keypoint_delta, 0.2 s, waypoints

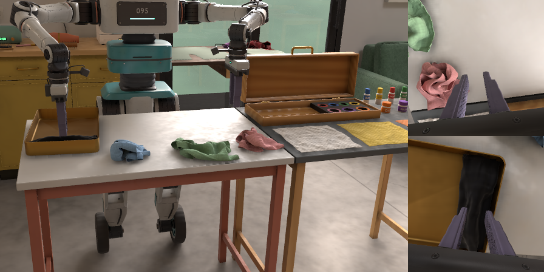R -457 544 1490, 1 100 0, 23 -1 -97, 36. L 130 487 1692, 0 100 1, -29 -1 96, 30. Base. Camera 618, 1 35 94, 100 -3 0

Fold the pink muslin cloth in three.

R499478504498500506500500497 L500500500 B500500500
